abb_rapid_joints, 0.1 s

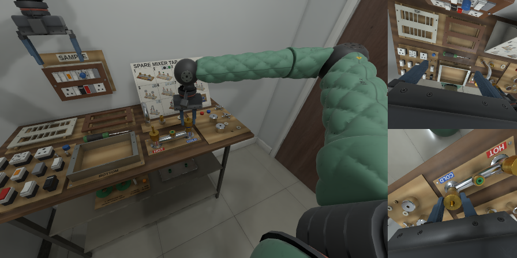R joints 110 55 -104 126 100 -86 -96, 614 -210 936, 0 0 -100, 25 97 0, 38. L joints 122 36 -104 86 -65 97 -132, 828 185 1176, 0 0 -100, 0 -100 0, 110. Torso joints 524. Base. Head -23 38. Camera 142 -35 1295, 72 -31 -62, -39 -92 0
T_ROB_R: MoveAbsJ [109.9,54.6,-103.6,125.9,100.2,-85.6,-96.0], vmax, fine, tool0;
T_ROB_R: g_MoveTo 38.1;
T_ROB_L: MoveAbsJ [122.2,36.1,-103.8,85.9,-65.2,97.5,-131.7], vmax, fine, tool0;
T_ROB_L: g_MoveTo 110.0;
Set_torso [523.6];
Set_base [0.0,0.0,0.0];
Set_head [-23.0,38.0];

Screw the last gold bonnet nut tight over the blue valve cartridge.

T_ROB_R: MoveAbsJ [110.1,54.5,-105.0,126.1,99.5,-84.5,-96.0], vmax, fine, tool0;
T_ROB_R: g_MoveTo 26.2;
T_ROB_L: MoveAbsJ [122.3,36.1,-103.7,85.8,-65.1,97.6,-131.7], vmax, fine, tool0;
Set_torso [521.8];
Set_base [0.1,-0.1,0.0];
